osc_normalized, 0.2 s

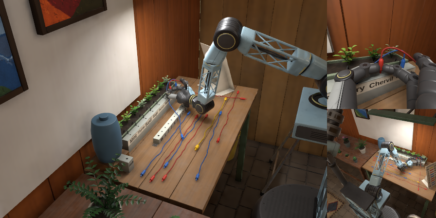R 893 -96 896, 92 -40 -2, -40 -92 0, 4, tips 0 -16 159, 30 94 176, 0 12 161, -30 95 176. Base. Camera 168 1403 1750, 40 -76 -51, -90 -44 -3

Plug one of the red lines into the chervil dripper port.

[0.000, 0.003, 0.023, 0.000, 0.000, 0.000, 1.00, 0.000, 0.000, 0.000, 0.000, 0.000, 0.000, 0.000, 0.000, 0.000, 0.000, 0.000, 0.000, 0.000, 0.000, 0.000]
